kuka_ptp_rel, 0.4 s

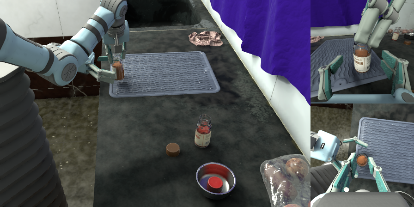R joints 39 -9 79 10 -99 -42, 532 -82 126, 28 32 -91, 76 -65 1, 32. L joints 31 -10 36 84 -50 71, 533 -70 61, 49 -85 -20, -87 -50 0, 100. Torso joints 391. Camera -118 -771 647, 62 49 -62, 62 -78 0

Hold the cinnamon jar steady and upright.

R: PTP_REL {A1 -0.97, A2 -1.65, A3 1.39, A4 -1.54, A5 -0.52, A6 0.01}
R: GRIP(0.0)
L: PTP_REL {A1 -0.70, A2 -0.01, A3 1.87, A4 -1.53, A5 -0.08, A6 1.70}
L: GRIP(60.5)
